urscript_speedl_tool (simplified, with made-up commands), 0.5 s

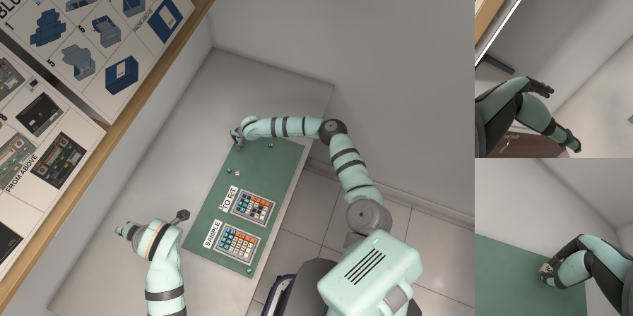R -25 1239 710, 10 99 -12, -63 16 76, 7, tips 13 25 105, 13 52 106, 5 37 62. L -244 811 203, 0 100 0, 92 0 -40, 81, tips 13 10 103, 18 -89 104, 3 -90 105. Base. Camera 2113, -2 89 46, 100 3 0

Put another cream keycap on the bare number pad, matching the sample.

right: speedl(in_tool([0.000, -0.003, -0.021, 0.00, 0.00, 0.00]), a=5)
right: rq_move(255)
right: set_thumb([0.000, 0.007, -0.002])
right: set_index([0.001, -0.006, -0.001])
right: set_middle([0.000, 0.000, -0.005])
left: speedl(in_tool([0.000, -0.001, 0.000, 0.00, 0.00, 0.00]), a=5)
left: rq_move(0)
left: set_thumb([0.000, 0.000, 0.000])
left: set_index([0.000, 0.000, 0.000])
left: set_middle([0.000, 0.000, 0.000])
set_base([0.000, 0.000, 0.000])
